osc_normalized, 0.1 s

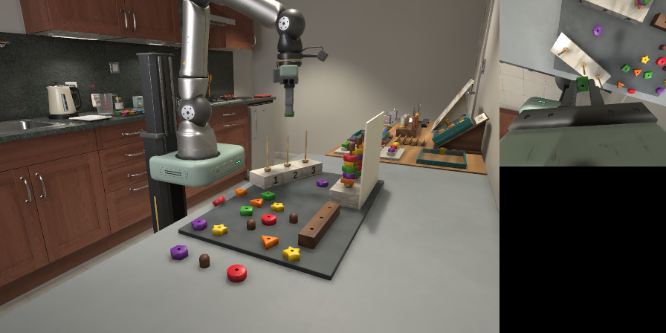R 418 -48 213, 0 0 -100, 33 -94 0, 23. Base. Camera 761 -892 314, -47 84 -28, 87 49 -2

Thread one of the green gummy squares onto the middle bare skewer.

[-0.004, -0.008, -0.040, 0.000, 0.000, 0.000, 0.62, 0.000, 0.000, 0.000]
